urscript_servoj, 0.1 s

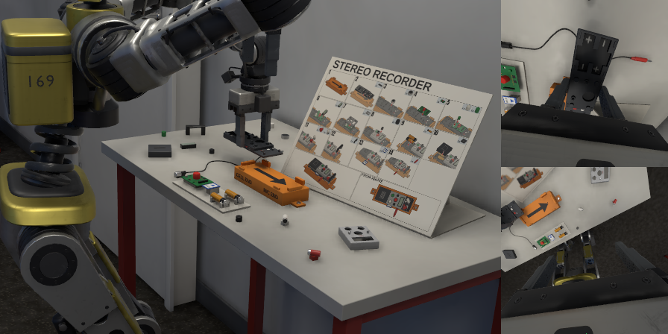R joints 129 45 -93 119 -54 98 -104, 308 -147 327, 0 0 -100, 0 -100 0, 110. L joints 105 41 -121 107 -85 67 -13, 423 180 73, 1 1 -100, 97 24 1, 55. Torso joints 390. Base. Camera -181 -1461 615, 32 89 -33, 94 -33 4
servoj([2.2484, 0.7875, -1.6158, 2.0840, -0.9374, 1.7104, -1.8103]) # right
rq_move(0) # right
servoj([1.8324, 0.7120, -2.1172, 1.8730, -1.4917, 1.1624, -0.2346]) # left
rq_move(127) # left
set_torso([0.390])
set_base([0.000, 0.000, 0.0000])

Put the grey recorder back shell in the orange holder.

servoj([2.2483, 0.7884, -1.6157, 2.0846, -0.9374, 1.7099, -1.8105]) # right
servoj([1.8049, 0.5798, -2.0741, 1.8880, -1.4979, 1.1585, -0.0826]) # left
rq_move(148) # left
